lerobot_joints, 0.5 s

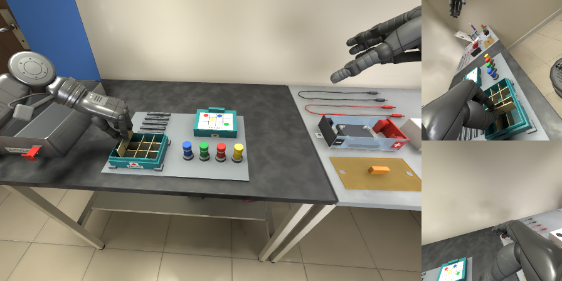R joints 114 68 -60 127 -111 83 -73, 498 -226 312, 50 55 -67, 81 -58 13, 96, tips 15 -12 123, 21 106 124, 4 106 125, -13 107 122, -28 104 102. L joints 84 51 -55 82 112 -85 -57, 546 240 78, 3 -11 -99, -6 99 -11, 0, tips 15 -40 124, 17 -52 126, 6 -45 63, -10 -42 56, -22 -41 51. Torso joints 157. Camera 184 0 436, 70 0 -71, 0 -100 0
{"right_j1.pos": 114.2, "right_j2.pos": 67.7, "right_j3.pos": -59.6, "right_j4.pos": 127.3, "right_j5.pos": -110.9, "right_j6.pos": 82.7, "right_j7.pos": -72.5, "right_grip.pos": 100, "right_thumb_x.pos": 14.9, "right_thumb_y.pos": -12.0, "right_thumb_z.pos": 123.1, "right_index_x.pos": 21.1, "right_index_y.pos": 105.6, "right_index_z.pos": 124.2, "right_middle_x.pos": 3.9, "right_middle_y.pos": 106.3, "right_middle_z.pos": 125.3, "right_ring_x.pos": -12.6, "right_ring_y.pos": 106.7, "right_ring_z.pos": 121.6, "right_little_x.pos": -28.2, "right_little_y.pos": 104.4, "right_little_z.pos": 102.2, "left_j1.pos": 83.8, "left_j2.pos": 51.4, "left_j3.pos": -54.9, "left_j4.pos": 82.0, "left_j5.pos": 112.1, "left_j6.pos": -84.8, "left_j7.pos": -57.3, "left_grip.pos": 0, "left_thumb_x.pos": 15.0, "left_thumb_y.pos": -39.5, "left_thumb_z.pos": 124.2, "left_index_x.pos": 16.5, "left_index_y.pos": -51.6, "left_index_z.pos": 125.7, "left_middle_x.pos": 6.2, "left_middle_y.pos": -44.7, "left_middle_z.pos": 63.3, "left_ring_x.pos": -10.3, "left_ring_y.pos": -41.8, "left_ring_z.pos": 56.2, "left_little_x.pos": -21.8, "left_little_y.pos": -41.0, "left_little_z.pos": 51.1, "t1.pos": 157.3}

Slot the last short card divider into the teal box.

{"right_j1.pos": 114.2, "right_j2.pos": 67.7, "right_j3.pos": -59.5, "right_j4.pos": 127.3, "right_j5.pos": -110.9, "right_j6.pos": 82.7, "right_j7.pos": -72.5, "right_grip.pos": 100, "right_thumb_x.pos": 14.9, "right_thumb_y.pos": -12.0, "right_thumb_z.pos": 123.1, "right_index_x.pos": 21.1, "right_index_y.pos": 105.6, "right_index_z.pos": 124.3, "right_middle_x.pos": 3.9, "right_middle_y.pos": 106.3, "right_middle_z.pos": 125.3, "right_ring_x.pos": -12.6, "right_ring_y.pos": 106.7, "right_ring_z.pos": 121.6, "right_little_x.pos": -28.2, "right_little_y.pos": 104.3, "right_little_z.pos": 102.2, "left_j1.pos": 83.6, "left_j2.pos": 50.3, "left_j3.pos": -55.5, "left_j4.pos": 79.9, "left_j5.pos": 112.3, "left_j6.pos": -85.8, "left_j7.pos": -57.5, "left_grip.pos": 0, "left_thumb_x.pos": 17.0, "left_thumb_y.pos": -49.8, "left_thumb_z.pos": 120.7, "left_index_x.pos": 17.5, "left_index_y.pos": -42.8, "left_index_z.pos": 122.5, "left_middle_x.pos": 6.2, "left_middle_y.pos": -44.7, "left_middle_z.pos": 63.2, "left_ring_x.pos": -10.6, "left_ring_y.pos": -42.1, "left_ring_z.pos": 56.0, "left_little_x.pos": -21.3, "left_little_y.pos": -41.0, "left_little_z.pos": 50.9, "t1.pos": 157.3}
